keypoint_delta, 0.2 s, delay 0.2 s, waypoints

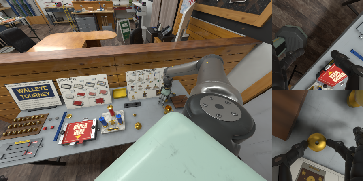R 294 739 534, 12 98 -13, -75 0 -66, 36, tips 0 -29 145, 23 78 145, 0 25 146, -23 78 145. L -559 559 -63, 0 100 0, -66 0 75, 56, tips 0 37 145, 23 -95 136, 0 -36 147, -23 -95 136. Base. Camera 783, 0 75 66, 100 0 0

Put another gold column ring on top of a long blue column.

R421435479490500490513499510t500505499i500504497m500492498r500505498 L500500500497500503503500497t500500500i500496496m500501500r500496496 B500500500
